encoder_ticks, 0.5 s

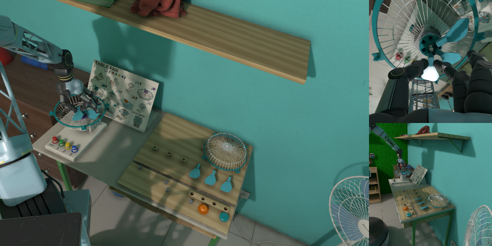R joints -28 41 -36 104 21 46 74, 700 -19 207, -6 -14 -99, 0 -99 14, 9, tips 0 -17 176, 30 94 176, 0 16 178, -30 94 177. Torso joints 568. Camera -314 -244 1151, 67 -22 -71, -18 -97 14
1726,2519,1639,3234,2288,2566,2890,9,0,-17,176,30,94,176,0,16,178,-30,94,177,568

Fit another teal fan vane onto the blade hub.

1731,2522,1646,3239,2293,2552,2881,0,0,-9,174,30,95,176,0,6,174,-30,94,177,568
